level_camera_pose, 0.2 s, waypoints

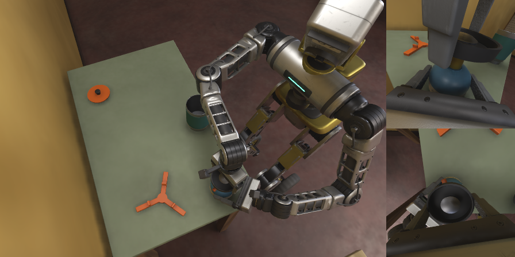R 107 849 290, 0 100 0, -60 0 80, 95. L 107 926 289, -86 28 43, 45 -1 89, 89. Base. Camera 961, 0 87 49, 100 0 0
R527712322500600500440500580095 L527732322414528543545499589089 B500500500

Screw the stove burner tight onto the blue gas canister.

R527713322500600500482500598085 L527731322414528543545500589079
